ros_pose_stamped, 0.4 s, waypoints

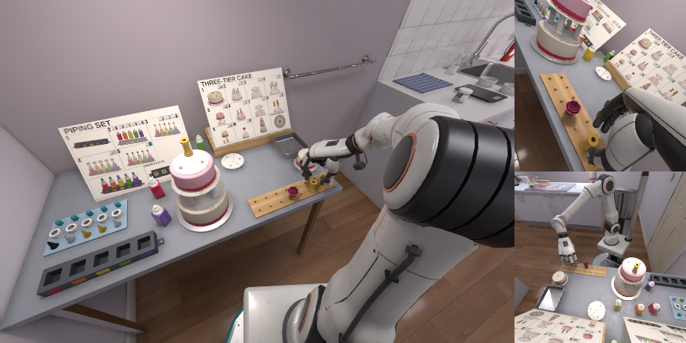R 530 -102 891, 0 0 -100, 62 78 0, 39, tips 21 37 177, 34 96 178, 9 97 178, -14 57 93, -31 56 84. Base. Camera 22 152 1460, 70 -3 -72, -5 -100 0
pose: {position: {x: 0.5299, y: -0.1022, z: 0.8913}, orientation: {x: -0.328, y: -0.945, z: -0.002, w: 0.001}}
gripper: {position: 0.0389}
thumb: {thumb_x: 0.0215, thumb_y: 0.0365, thumb_z: 0.1768}
index: {index_x: 0.0340, index_y: 0.0964, index_z: 0.1781}
middle: {middle_x: 0.0090, middle_y: 0.0970, middle_z: 0.1777}
ring: {ring_x: -0.0141, ring_y: 0.0573, ring_z: 0.0935}
little: {little_x: -0.0306, little_y: 0.0557, little_z: 0.0843}
base: {forward: 0.0000, left: 0.0000, turn_left: 0.000}

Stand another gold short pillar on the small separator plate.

pose: {position: {x: 0.5299, y: -0.1022, z: 0.8693}, orientation: {x: -0.328, y: -0.945, z: -0.003, w: 0.000}}
gripper: {position: 0.0297}
thumb: {thumb_x: 0.0215, thumb_y: 0.0420, thumb_z: 0.1768}
index: {index_x: 0.0339, index_y: 0.0913, index_z: 0.1781}
middle: {middle_x: 0.0086, middle_y: 0.0935, middle_z: 0.1777}
ring: {ring_x: -0.0145, ring_y: 0.0568, ring_z: 0.0935}
little: {little_x: -0.0304, little_y: 0.0559, little_z: 0.0841}
base: {forward: -0.0001, left: 0.0000, turn_left: 0.000}
